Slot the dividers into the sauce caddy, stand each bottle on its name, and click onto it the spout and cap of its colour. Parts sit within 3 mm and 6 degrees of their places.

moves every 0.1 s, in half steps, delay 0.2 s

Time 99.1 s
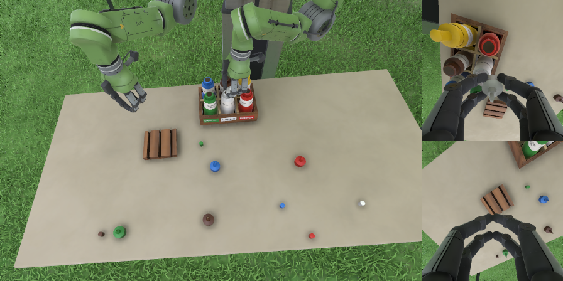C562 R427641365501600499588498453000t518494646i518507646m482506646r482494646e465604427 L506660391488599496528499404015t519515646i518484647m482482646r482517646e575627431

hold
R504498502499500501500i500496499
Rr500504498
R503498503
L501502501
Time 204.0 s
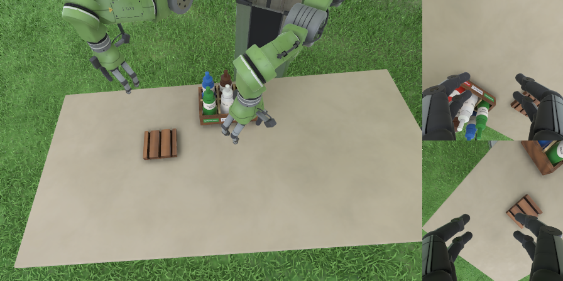C562 R412648394501600501578500438079t519453646i518547647m482547646r482453646e462608448 L514653346498600503422500437080t519548646i518452646m482452647r482547646e558611406

L516486476496520498500
hold
hold
L503498503500500500500
L501498501
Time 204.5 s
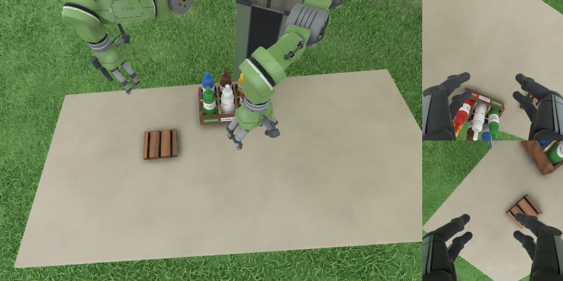C562 R412648394501600502578500438079t519453646i518547647m482547646r482453646e462608448 L518650339500600500411500454080t519548646i518452646m482452647r482547646e557609402

hold
hold
hold
hold
hold
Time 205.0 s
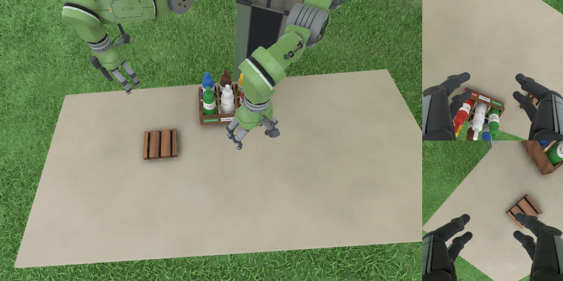C562 R412648394501600502578500438079t519453646i518547647m482547646r482453646e462608448 L518649339500600500411500454080t519548646i518452646m482452647r482547646e557609402

hold
hold
hold
hold
hold
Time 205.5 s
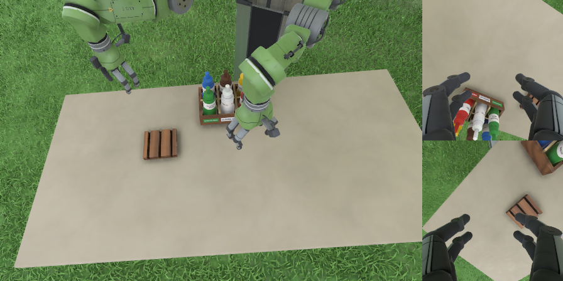C562 R412648394501600501578500438079t519453646i518547647m482547646r482453646e462608448 L518649339500600500411500454080t519548646i518452646m482452647r482547646e557609402

done
